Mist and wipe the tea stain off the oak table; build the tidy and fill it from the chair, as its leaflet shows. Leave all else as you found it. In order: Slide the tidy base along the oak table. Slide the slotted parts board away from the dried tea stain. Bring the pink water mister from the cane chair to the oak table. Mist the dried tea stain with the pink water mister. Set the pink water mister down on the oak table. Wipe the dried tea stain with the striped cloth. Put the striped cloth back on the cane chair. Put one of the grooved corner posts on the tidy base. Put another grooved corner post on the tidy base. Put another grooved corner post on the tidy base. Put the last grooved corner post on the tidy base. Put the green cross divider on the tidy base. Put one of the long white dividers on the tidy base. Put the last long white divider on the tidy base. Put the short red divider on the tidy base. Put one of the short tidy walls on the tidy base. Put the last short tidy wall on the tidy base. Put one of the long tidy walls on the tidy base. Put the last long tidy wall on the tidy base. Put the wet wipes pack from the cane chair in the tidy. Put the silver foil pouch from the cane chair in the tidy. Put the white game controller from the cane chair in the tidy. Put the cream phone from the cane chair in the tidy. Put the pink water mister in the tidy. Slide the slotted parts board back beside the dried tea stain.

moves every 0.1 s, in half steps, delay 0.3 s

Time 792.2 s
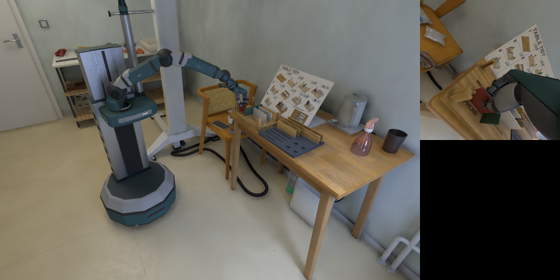C535 R552666592515596477588498548001t515540625i524556625m507556625e439584574

hold
hold
R500502500t500505498i499497499m500497498
R500504500t500501500i500499500m500499500
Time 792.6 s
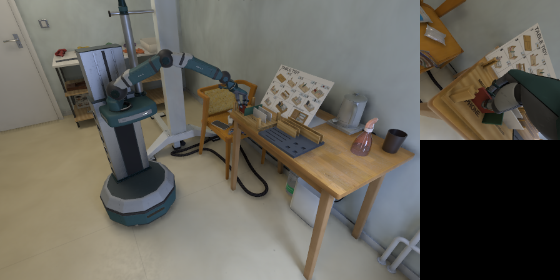C535 R552667592515596477588498548001t515540625i524556625m507556625e439585574

Rt500498500i500502500m500502500
Rt500496500i500505500m500504500
Rt500493500i500506500m500506500
Rt500494500i500504500
Rt500497500i500501500m500501500
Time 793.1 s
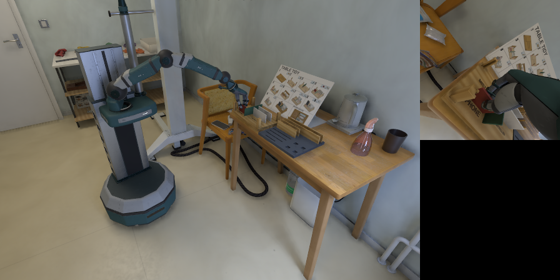C535 R552668592515596477588498548004t515538625i524557625m507557625e439585574

R500490498i500499500
R500472500
R500446500
R498426500
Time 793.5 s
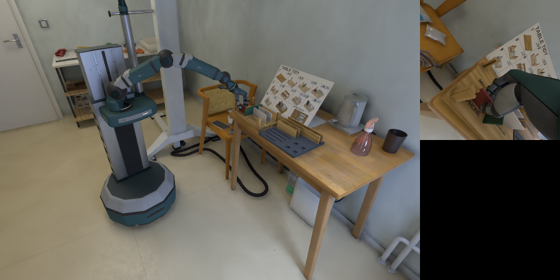C535 R552668592515596477588498548014t515533625i524562625m507562625e439585574

R500428500
R500460500
R500488500
hold
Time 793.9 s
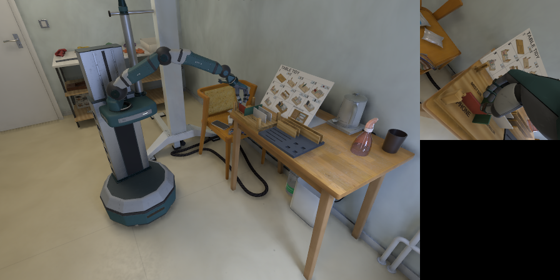C535 R552654592515596477588498548013t515533625i524561625m507561625e436580573

hold
hold
hold
Rt500496501i500505502m499497498
Rt500484502i499520503m498487487
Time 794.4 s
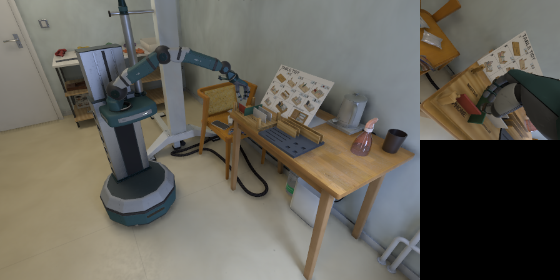C535 R552653592515596477588498548013t515533625i524561625m507561625e436580573

Rt500468501i496533501m499482469
Rt501462498i493536497m500487460
Rt500470496i493526495m501496468
Ri495513496m501500482
Rt500493498
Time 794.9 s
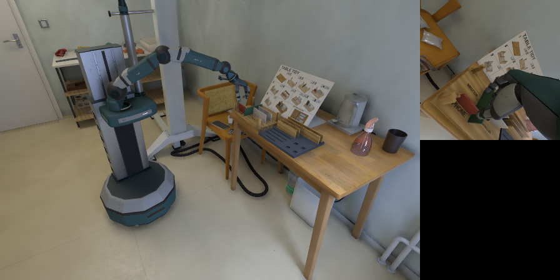C535 R552653592515596477588498548039t515511627i522587628m505544602e436580573

Rm500501495
Rm500501497
B500500501
B502500506
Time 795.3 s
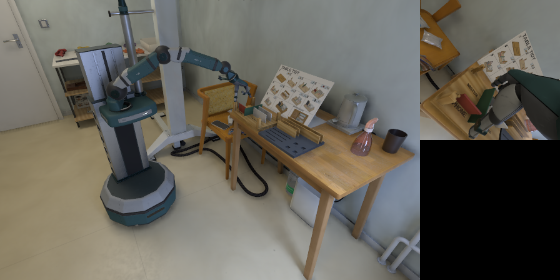C535 R552653592515596477588498548071t515488623i516606623m506543576e436580573

B505500515
B509500526
R500500502 B513500536
B516501546
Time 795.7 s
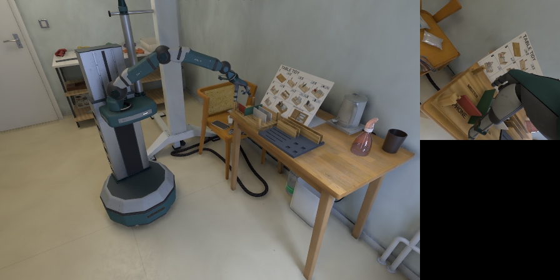C535 R552653595515596477587498550072t515488623i515606623m506544574e437580574

B519501555
R500500502498498500500 B522501562
B524501568
R500500500500500500500 B526502574
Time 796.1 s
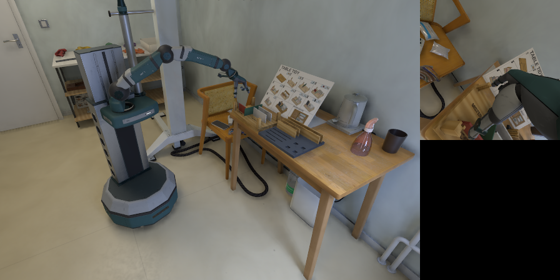C535 R552653615518596479580498560072t515488623i515606623m506544574e440580580

R498500502 B528502579
B529502582
B529502583
B529502584
